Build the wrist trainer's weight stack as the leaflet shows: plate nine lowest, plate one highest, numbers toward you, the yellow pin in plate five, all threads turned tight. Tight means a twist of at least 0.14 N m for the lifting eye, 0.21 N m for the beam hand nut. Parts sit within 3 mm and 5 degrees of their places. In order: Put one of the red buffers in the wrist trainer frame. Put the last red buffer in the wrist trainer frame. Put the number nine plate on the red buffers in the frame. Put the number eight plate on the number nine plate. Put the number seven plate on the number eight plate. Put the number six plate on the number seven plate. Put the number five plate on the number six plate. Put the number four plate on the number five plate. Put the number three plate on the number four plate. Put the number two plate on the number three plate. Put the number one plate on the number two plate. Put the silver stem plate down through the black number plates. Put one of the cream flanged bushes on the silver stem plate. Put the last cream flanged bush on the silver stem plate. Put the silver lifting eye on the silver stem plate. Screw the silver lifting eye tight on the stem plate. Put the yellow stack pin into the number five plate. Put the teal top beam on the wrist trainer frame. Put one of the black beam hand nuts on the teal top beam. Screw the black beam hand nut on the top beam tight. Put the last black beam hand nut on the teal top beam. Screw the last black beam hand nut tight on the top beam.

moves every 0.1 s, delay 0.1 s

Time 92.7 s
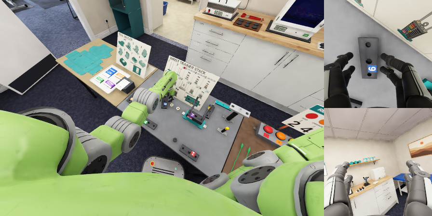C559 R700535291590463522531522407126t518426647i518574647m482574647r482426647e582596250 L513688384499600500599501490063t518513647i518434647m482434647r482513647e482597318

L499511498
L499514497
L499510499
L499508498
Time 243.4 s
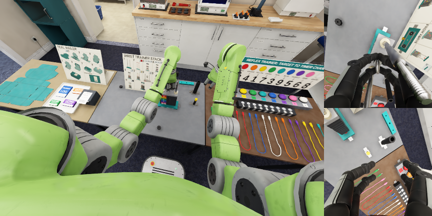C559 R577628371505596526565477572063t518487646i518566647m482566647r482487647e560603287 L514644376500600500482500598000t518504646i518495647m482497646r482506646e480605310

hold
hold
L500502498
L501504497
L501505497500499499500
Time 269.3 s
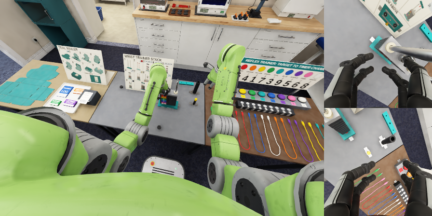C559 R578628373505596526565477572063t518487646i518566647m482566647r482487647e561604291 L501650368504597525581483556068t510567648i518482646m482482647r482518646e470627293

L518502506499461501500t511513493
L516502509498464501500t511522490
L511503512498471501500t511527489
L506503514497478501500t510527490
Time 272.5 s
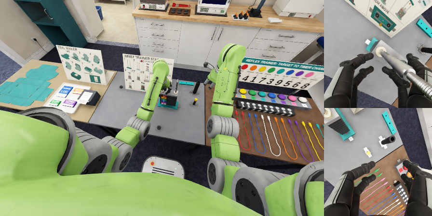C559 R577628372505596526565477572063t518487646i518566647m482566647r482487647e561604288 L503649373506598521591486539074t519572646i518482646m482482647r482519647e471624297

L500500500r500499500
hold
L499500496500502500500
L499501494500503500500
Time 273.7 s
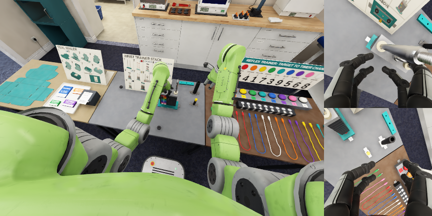C559 R577629371505596526565477572063t518487646i518566647m482566647r482487647e560604288 L504650368507598521592486536081t516579644i518482646m482482647r482518647e470626293

L501500493500500500500t503491502
L501500495t505488503
Lt505489503
L499500498t504490503
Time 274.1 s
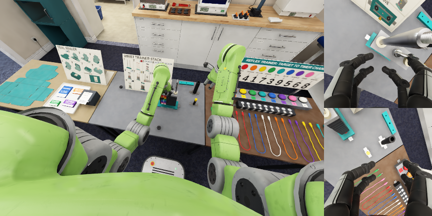C559 R577629372505596526565477572063t518487646i518566647m482566647r482487647e560604288 L504651366507597521592486536074t521572645i518482646m482482647r482518647e470626291

Lt501494503
Lt497497503
Lt494498502
L497499497t491501501
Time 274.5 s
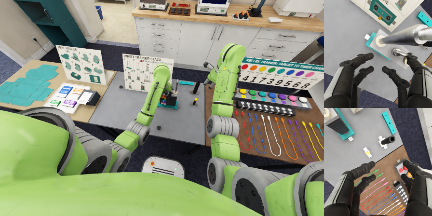C559 R577629372505596526565477572063t518487646i518566647m482566647r482487647e560604288 L505650366507597521592486535074t520573647i518482646m482482647r482518647e470626291

L497499494t492502499
L497498493t496504498
L497498494t503500499
L497498495t506497500
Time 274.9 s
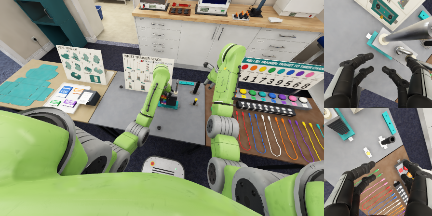C559 R577629372505596526565477572063t518487646i518566647m482566647r482487647e560604288 L504650364507597521592486536077t513575646i518482646m482482647r482518647e470627290

L496499495t505496501
L495500496t503497500
L494499497
L493499497
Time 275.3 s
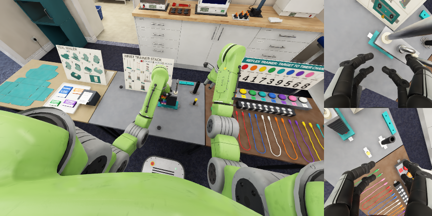C559 R577629372505596526565477572063t518487646i518566647m482566647r482487647e560604288 L502650362507598521592486536072t518571646i518482646m482482647r482518647e468627288

L493499498
L494500499
L494499500
L494499501
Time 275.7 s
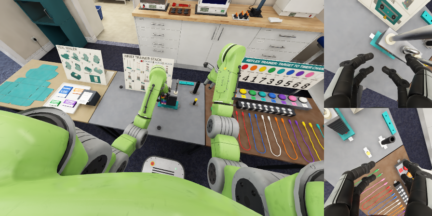C559 R577629372505596526565477572063t518487646i518566647m482566647r482487647e560604288 L500650362507598521592486536072t518570646i518482646m482482647r482518647e468627288

L494499502
L495500503
L496500503
L497499504t500502500
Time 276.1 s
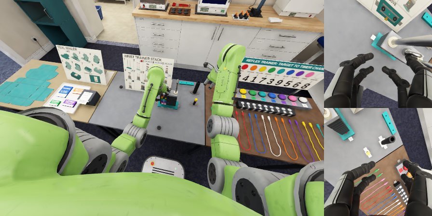C559 R577629372505596526565477572063t518487646i518566647m482566647r482487647e560604288 L498650364507598521592486536073t518571646i518482646m482482647r482518647e467627288

L498499505t501504500
L498499506t502503500
L499499506t503505499
L500499507t504507497
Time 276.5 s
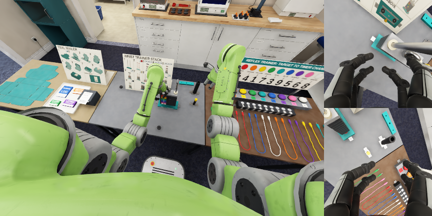C559 R577629372505596526565477572063t518487646i518566647m482566647r482487647e560604288 L497650366507598521593486535074t518573647i518482646m482482647r482518647e467627291

L501500507t504509496
L499500499500500500500t505511495
L499499498500499500500t505511494
Lt503510494
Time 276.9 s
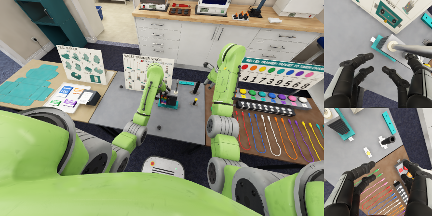C559 R577629372505596526565477572063t518487646i518566647m482566647r482487647e560604289 L497650366507598521593486534078t520576645i518482646m482482647r482518647e467627291

Lt500507495
Lt499505496
Lt497503498
L501497501t497501500
L500495504501498499500t498497503
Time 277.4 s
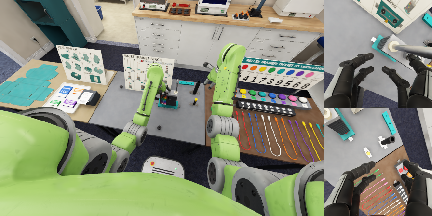C559 R577629372505596526565477572063t518487646i518566647m482566647r482487647e561604288 L497651366506598520593487534078t518576643i518482646m482482647r482518647e467627291

L499491507501497499500t500493505
L498483507t503493504
L498476504501497500500t509498502
L499476502501495499500t512506497
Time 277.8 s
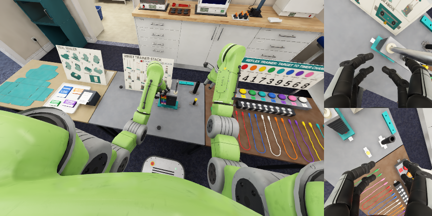C559 R577629372505596526565477572063t518487646i518566647m482566647r482487647e560604288 L496648368506598521593487535070t514568649i518482646m482482647r482518647e467625293

L504486498500493497500t511515492
L510493496500488496500t500505497
L515497494499482494500t494498500
L521499492499476492500t493494502
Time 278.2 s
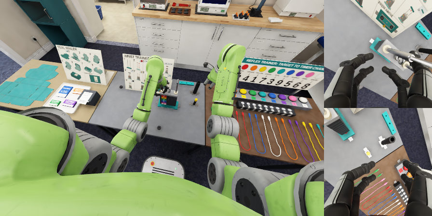C559 R577629371505596526565477572063t518487646i518566647m482566647r482487647e560604288 L498641368507597522588483545079t526578644i518482646m482482647r482518647e469621293

L524500491498472490500t496495501
L526501490498469490500
L527500490498468490500
L528500490498468489500
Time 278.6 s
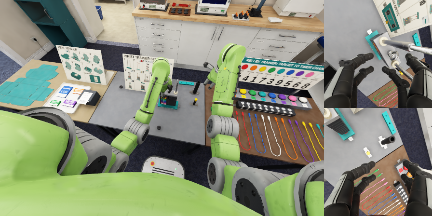C559 R577629372505596526565477572063t518487646i518566647m482566647r482487647e560604288 L508641365511597523562475574072t519570646i518482646m482482647r482518647e471620291

L527500490499469489500
L525500490499470490500
L523499491499473491500
L518500493499479492500
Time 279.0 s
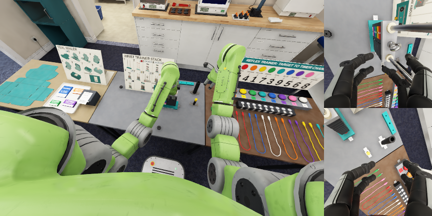C559 R577629372505596526565477572063t518487646i518566647m482566647r482487647e560604288 L520642361514595527514471595072t519570646i518482646m482482647r482518647e474620288

L512502495499484494500
L506510497499491497500
L503517498499496498500
L501521499
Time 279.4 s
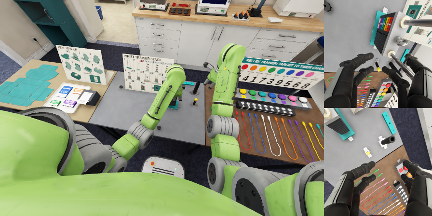C559 R577629372505596526565477572063t518487646i518566647m482566647r482487647e560604288 L525643359515595528494472596072t519570646i518482646m482482647r482518647e475620287

L500518499
L499511499
hold
L496499499
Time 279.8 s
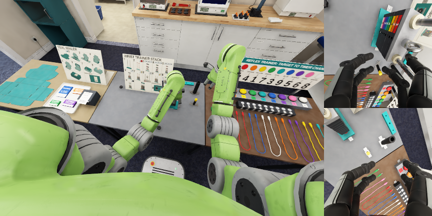C559 R577629372505596526565477572063t518487646i518566647m482566647r482487647e560604288 L525651359515595528493473596072t519570646i518482646m482482647r482518647e474623285

L493499498
L491499498
L490499499
L490499499t499501500
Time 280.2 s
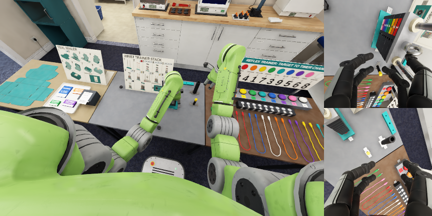C559 R577629372505596526565477572063t518487646i518566647m482566647r482487647e560604288 L523651359515595528493473596072t519570646i518482646m482482647r482518647e473624284

L490500499t500505499
L493500499t501506499
Lt502507499
Lt503509497
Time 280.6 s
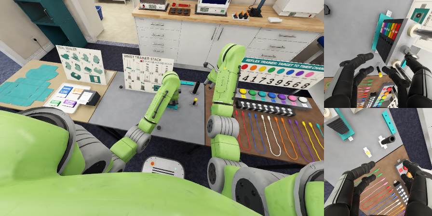C559 R577629372505596526565477572063t518487646i518566647m482566647r482487647e560604288 L520651359516595528494473596072t517570647i518482646m482482647r482518647e471624283

Lt504512495
Lt503515493
L496500501t502516491
L490499501t501517490
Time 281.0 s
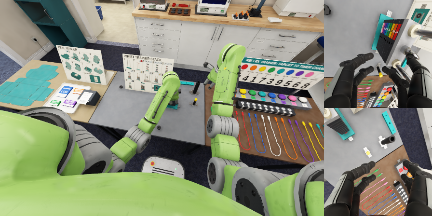C559 R577629372505596526565477572063t518487646i518566647m482566647r482487647e560604288 L521651359516595528494473596075t520573647i518482646m482482647r482518647e471624284

L484499502t500516490
L485498502t500515491
Lt502515493
L491497503501497500500t506511496
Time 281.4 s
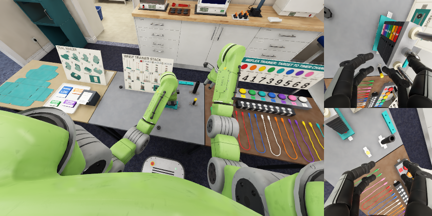C559 R577629372505596526565477572063t518487646i518566647m482566647r482487647e559604289 L517651358516595527496473596076t515574644i518482646m482482647r482518647e468625283

Lt509505499
Lt511503499
Lt512503499
L492499501
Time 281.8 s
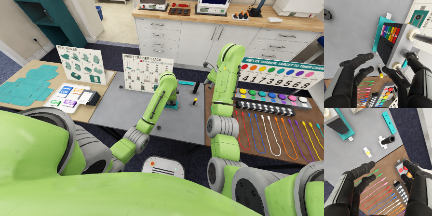C559 R577629372505596526565477572063t518487646i518566647m482566647r482487647e559604288 L518651358516595528496473596073t520572647i518482646m482482647r482518647e469625283

L486500500t508508496e497503499
L479501500t504511494e495504498
L479500501t501514492e496503498
Lt501515491e498501499
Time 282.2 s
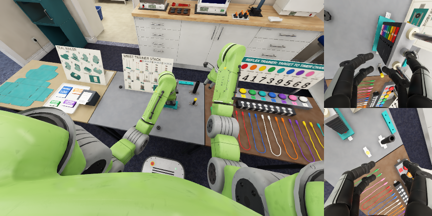C559 R576628372505596526565477572063t518487646i518566647m482566647r482487647e558603288 L516650358517595527499472596074t520572647i518482646m482482647r482518647e467625282

Lt503516491
L487498502t507516491
Lt511515492
L488497503501493500500t511511495
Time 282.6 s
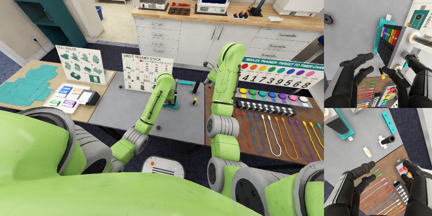C559 R576628372505596526565477572063t518487646i518566647m482566647r482487647e558603288 L514651358517595526500473596076t514574644i518482646m482482647r482518647e467625282

L486496504502497502500t511505499
L482496506502503503500t511500501
L478497507502511505500t511499501
L476498508502516507500t512504499
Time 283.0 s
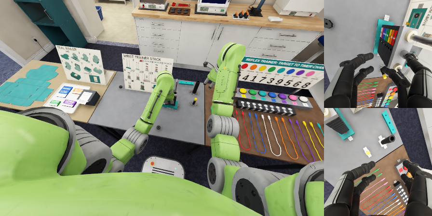C559 R576628372505596526565477572063t518487646i518566647m482566647r482487647e558603289 L513650358516595526508473596072t516571647i518482646m482482647r482518647e467625283

L476499509503520509500t512510496
L476499510503521510500t512518491
L476498511502522510500t511522488
L477497512502522509500t510520489
